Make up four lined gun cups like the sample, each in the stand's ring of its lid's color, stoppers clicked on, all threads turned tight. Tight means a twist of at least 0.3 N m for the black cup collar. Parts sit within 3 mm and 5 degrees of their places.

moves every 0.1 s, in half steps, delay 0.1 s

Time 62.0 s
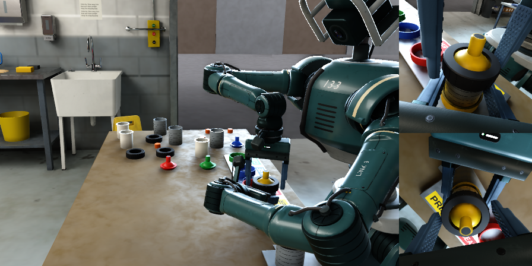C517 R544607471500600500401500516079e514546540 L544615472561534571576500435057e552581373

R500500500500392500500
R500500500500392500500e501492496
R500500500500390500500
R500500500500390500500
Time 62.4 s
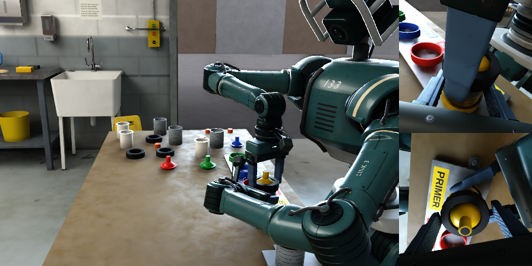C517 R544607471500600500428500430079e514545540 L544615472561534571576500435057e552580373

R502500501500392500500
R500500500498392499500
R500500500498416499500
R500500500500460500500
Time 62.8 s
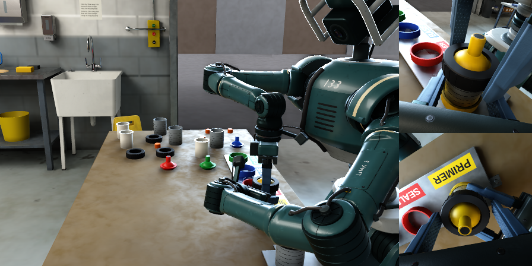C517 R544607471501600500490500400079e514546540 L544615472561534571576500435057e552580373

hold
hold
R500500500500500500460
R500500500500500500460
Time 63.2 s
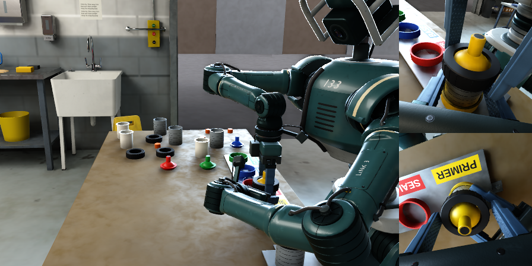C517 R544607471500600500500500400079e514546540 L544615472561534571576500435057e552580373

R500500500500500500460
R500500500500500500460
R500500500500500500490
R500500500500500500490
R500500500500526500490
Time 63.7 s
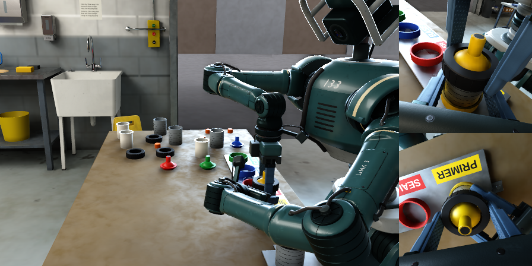C517 R544607471500600500501500400068e514546540 L544615472561534571576500435057e552580373

R500500500500570500500
R500500500500598500500
R500502500500608500500
R500502500500608500500
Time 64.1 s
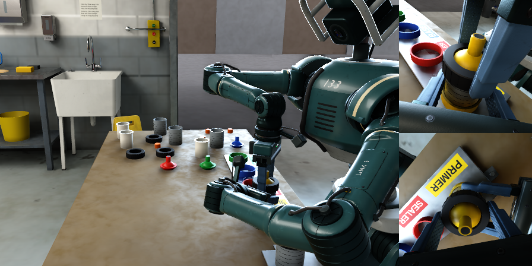C517 R544607471501600500440500420068e514547541 L544615472561534571576500435057e552580373

R500500500502610501500
R498500499502608501500
R498502499502610501500
R500502500502610501500
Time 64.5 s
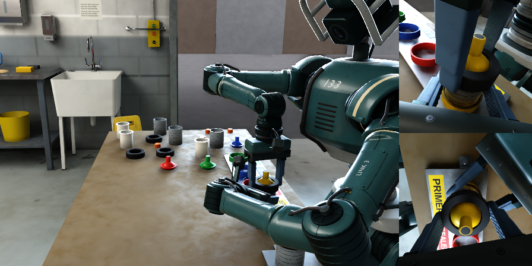C517 R544607471500600500400500491068e514547541 L544615472561534572576501435057e552581373

R500502500502608501500e500494497
R500500500502608501500
R500502500502610501500
R500502500502610501500
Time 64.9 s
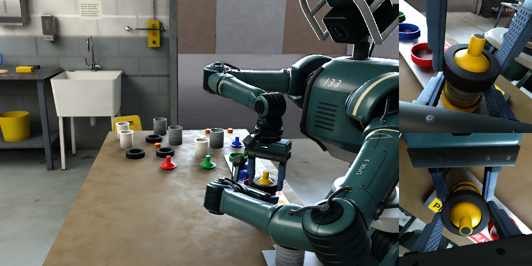C517 R544608471500600499419500559068e514546541 L544615472561534572576501435057e552580373

R500502500502608501500
R500502500503608500500
R498502499503608500500e500492497
R497502500503608500500
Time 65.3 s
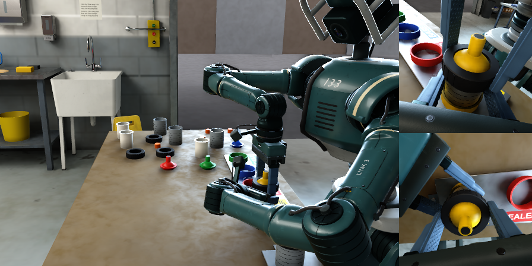C517 R544608471500600499489501599068e514547541 L544615472561533572576501435057e552580373

R499502502502610501500
R499502502502584501500
R500502500503542500500
hold
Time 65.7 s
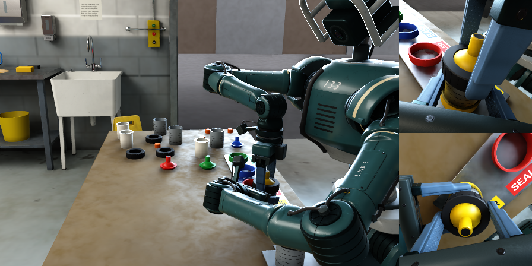C517 R544608471499600501553500585068e514545540 L544615472563534570574500433057e551581374

hold
R501500498498506499517 L497500503500492500525
hold
R500500500 L500500500
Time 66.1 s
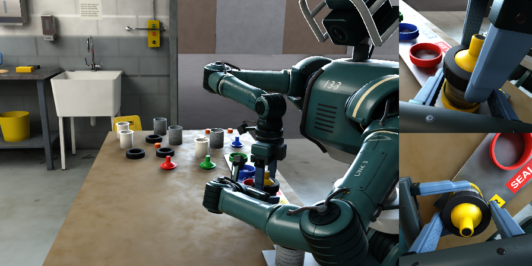C517 R544608471500600500555500584080e514545540 L544615472562534571575501434071e551581373

hold
hold
hold
R500498500 L498500499
R500488500 L492494491
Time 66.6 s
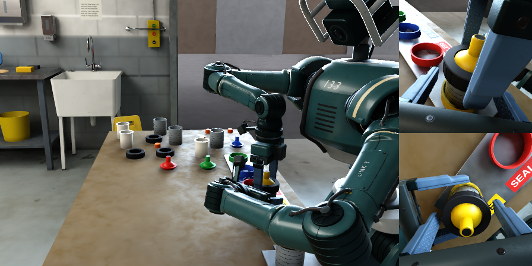C517 R544608471500600500556500583084e514545540 L544615472561534572576500435082e552581373

R499474502 L484488482497498500500
R495460516499498502500 L474482471491486505500
R488452537499498502460 L469478462483470512500
R481458567500498500460 L470470445475456515500e560432433
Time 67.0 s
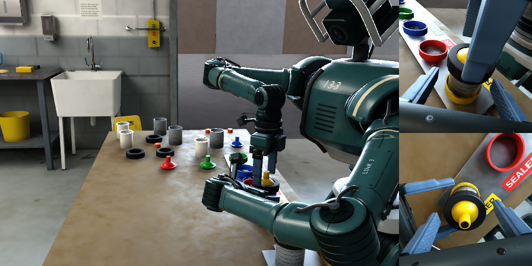C517 R543601473499600499555501583084e514543542 L539612467554539575581500442082e553578370

R474470589500498500460 L474462430470450517500
R469476601500496500467 L480454417470452514500
R469478601 L486452409470456509500
R469478601501498498500 L488454407467454506500
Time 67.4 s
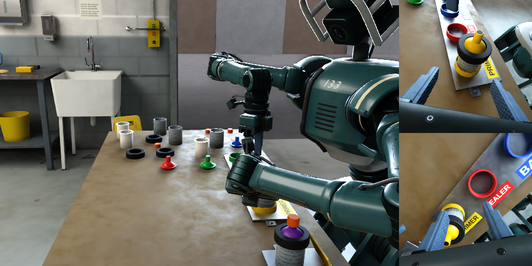C517 R537594493499600499553501585050e519539564 L534602450520560577597501474082e570562355

R469478601503498500500 L489458406463450504500
R469480601502496501500 L489462403462446502500
R466478602 L490468399460444498500
R468478603501498498500 L492474396462444492500
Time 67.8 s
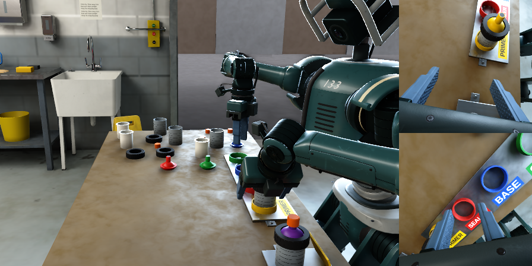C517 R529589519499600499552501586039e537541594 L532592426488582556598502519082e596550348

R468478600501498498500 L493480394463446488500
R468478600 L496486391463446485500
R468478600500496500500 L497490389465444482500
R469478601 L501496388468444476500
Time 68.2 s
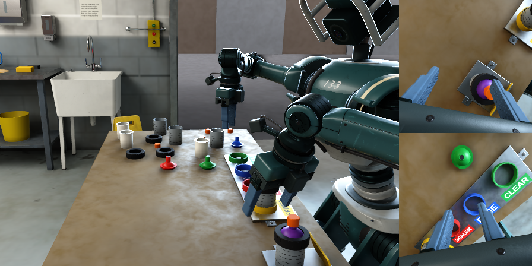C517 R523584538500600499550501586039e551543606 L531588405479594529585502553082e603548348

R469482601 L503502389469446475500
R478492603502498501500 L502504399475450474500
R489504605502496501500 L503502414481458476500
R504520603 L504502441487472481500
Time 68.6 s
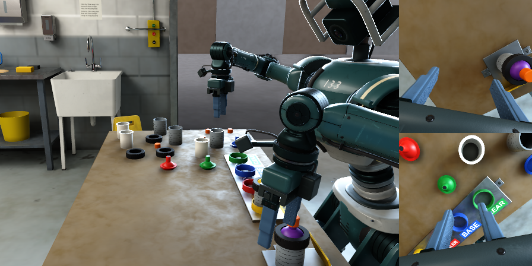C517 R518581561500600499549501587039e567546613 L532588382491600503558503581082e603548348

R514532599501496498500 L502502466492482488500
R520538596 L501502486
R523540596502498501500
R523540596502498501500e573512502 Le502500501
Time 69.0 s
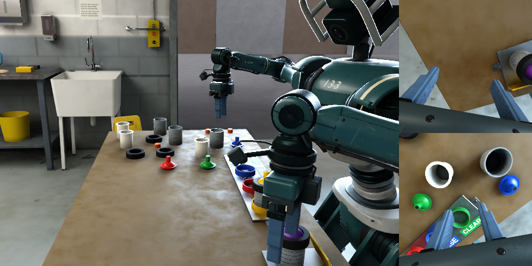C517 R521589584501600499546501589039e585549617 L533588376498600498549503587082e601548348

R521540597500496500500 L500500500
R520540596
R523542596500498500500
R523540596502498501500
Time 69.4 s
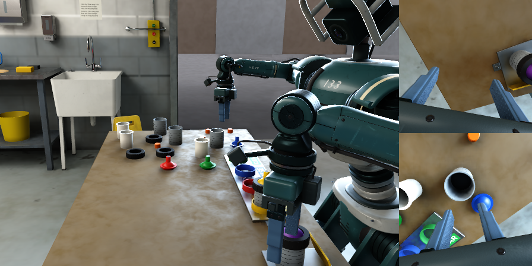C517 R527599608501600499544501590039e602550617 L533588376498600498549503587082e601548348

R521540597502498501500
R521540597500496500500e518504497
R522540600e510506498 Le497504500
R521540597502498501500e503504497
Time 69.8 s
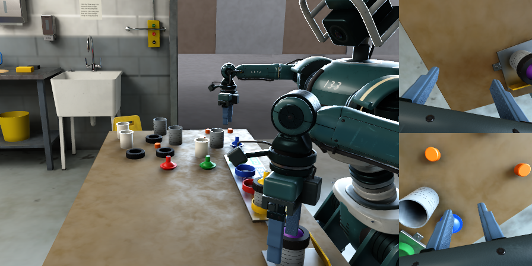C517 R531607627501600499543501590039e606550616 L533589376498600498549503587082e601549348

R520540596502498501500e494500501
R518538589e486500501
R517534578500496500500
R513524557
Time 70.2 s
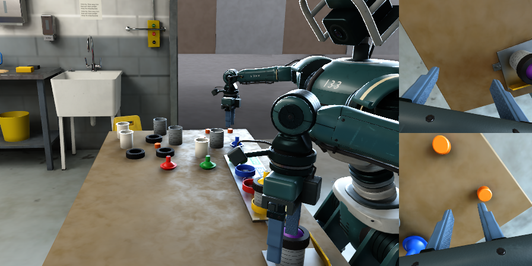C517 R536616650501600499541501591039e603551617 L533588376498600498549503587082e601548348

R507514536
R502506517
hold
hold
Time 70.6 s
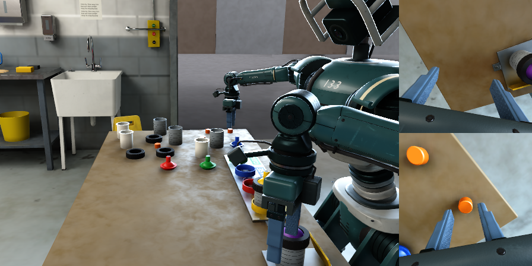C517 R537618655501600499540501592039e601551617 L533588376498600498549503587082e601548348

hold
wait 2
R500498497
hold
R500500500
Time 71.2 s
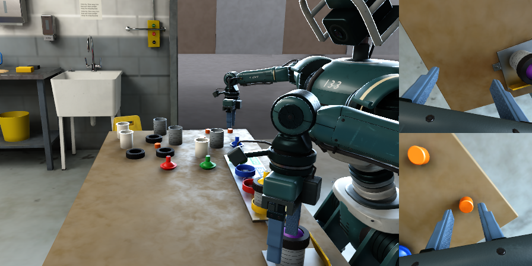C517 R537618654501600499540501591039e602551617 L533588376498600498549503587082e601548348

hold
hold
R500512500502498501500
R499526502
R499532504503498500500
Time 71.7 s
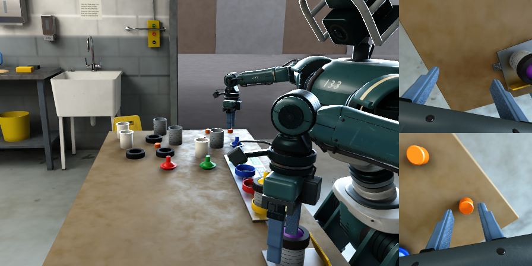C517 R537620655500600500540500592039e602551617 L533588376498600498549503587082e601548348

R497528503502496501500
R500516500
hold
hold
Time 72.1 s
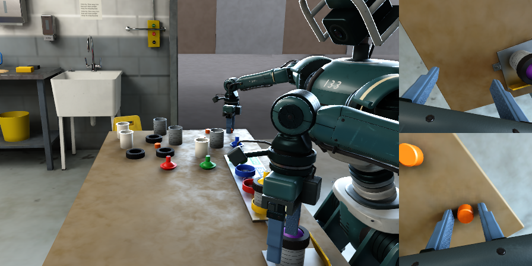C517 R537625655500600500538500593039e600550617 L533588376498600498549503587082e601548348

R500500500500500500461
hold
hold
hold
hold
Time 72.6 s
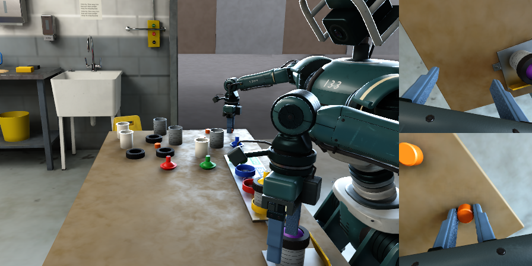C517 R537625655500600500538500593024e600550617 L533588376498600498549503587082e601548348

hold
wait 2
R500488500
R500474497498498499500
R499464476500492497500
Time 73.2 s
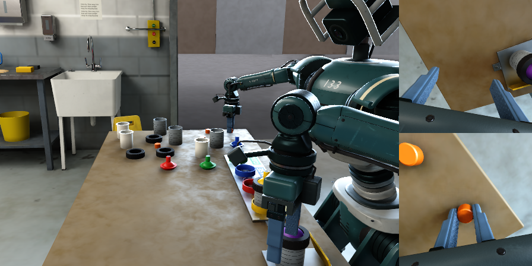C517 R537624655499600500538500593023e601550617 L533588376498600498549503587082e601548348

R496462451501488498500e528504494
R495460427500486500500
R492462408500488500500
R492466398498488499500
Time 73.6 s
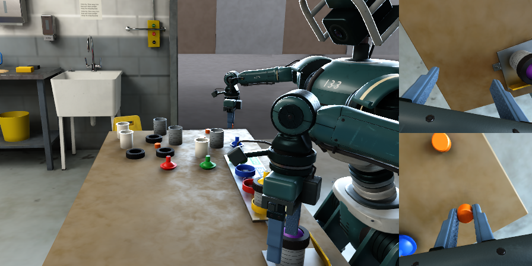C517 R536616645500600501530499595023e606551616 L533588376498600498549503587082e601548348

R494470397498488499500e517502495
R492472396498486499500e510508498
R492472396498486499500
R492472396498486499500
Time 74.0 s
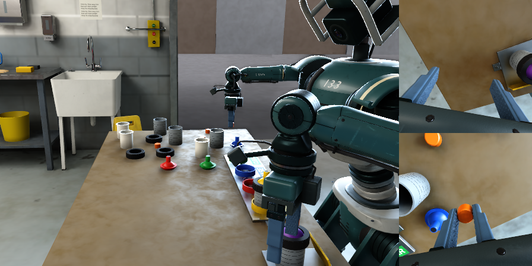C517 R534608622500600501521499598023e610551615 L533588376498600498549503587082e601548348

R492470396498486499500
R492470396498486499500
R492472396498486499500
R491472397500486500500e454502506
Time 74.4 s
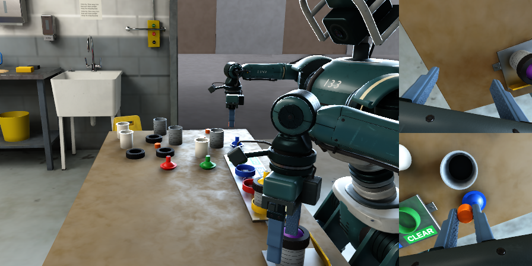C517 R532601596500600501509499600023e604550617 L533588376498600498549503587082e601548348

R491472397499486502500e441504506
R494474397498486499500
R498478395498486499500
R503480394498486499500
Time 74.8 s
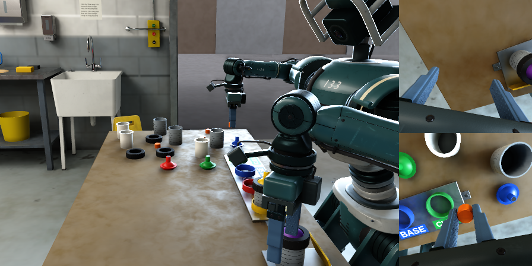C517 R531595576500600501500499600023e593550618 L533588376498600498549503587082e601548348

R506484394498486499500
R508490395499486502500
R512494394499484502500e397482471
R517496393498484499500
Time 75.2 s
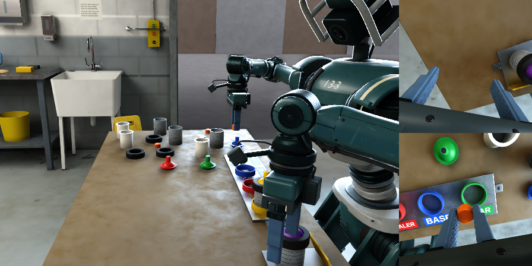C517 R532592553500600501489499599023e573548615 L533588376498600498549503587082e601548348

R519498394498486499500
R519500394500488500500
R519500394500486500500
R519500394498486499500e398476404
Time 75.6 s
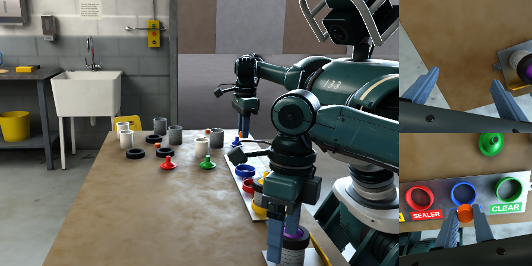C517 R537591526500600501476499597023e540543598 L533588376498600497549503587082e601548348

R519500394497486500500
R519500394497486500500
R519500394498486499500
R519498394498486499500
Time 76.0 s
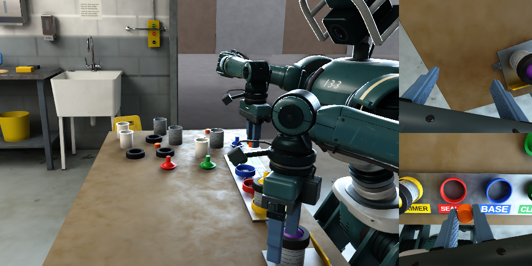C517 R541591502500600501466499594023e522538572 L533588376498600497549503587082e601548348

R519498394499486502500
R518500401499486502500
R517500413498488499500
R511500439498492499500
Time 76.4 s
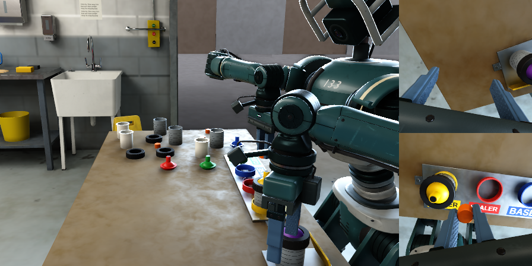C517 R546591480500600501456499590023e515537547 L533588376498600497549503587082e601548348

R506500464
R503500484499498502500
R499500494
hold
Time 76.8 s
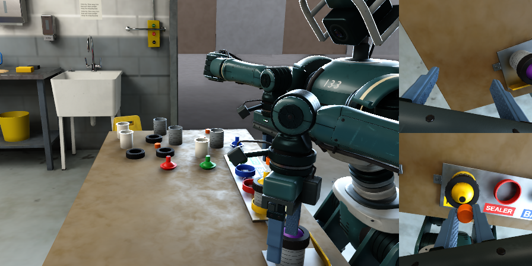C517 R547591473500600501454499589023e515537541 L533588376498600498549503587082e601548348

hold
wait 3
R500500503
hold
hold
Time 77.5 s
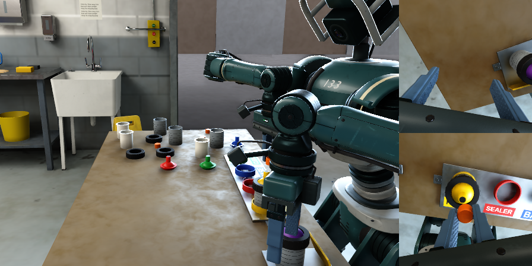C517 R547591473500600500454500589023e515537542 L533588376498600498549503587082e601548348

hold
R494504492498500499500
R489508488
R489512491
R492514494
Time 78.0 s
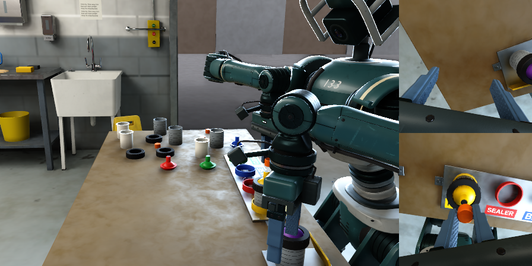C517 R546593471501600500454500589023e515538541 L533588376498600498549503587082e601548348

R495518496
R498520499
R500520500
R500520500
